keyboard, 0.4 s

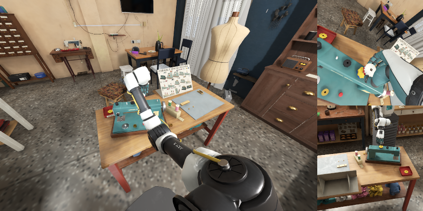R -110 421 602, 0 100 0, -18 0 98, 36, tips 14 23 124, 21 74 125, 3 74 125, -12 68 121, -28 71 109. Base. Head -39 38. Camera 682, 1 64 77, 100 -2 0

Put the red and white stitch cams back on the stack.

> f10 x15
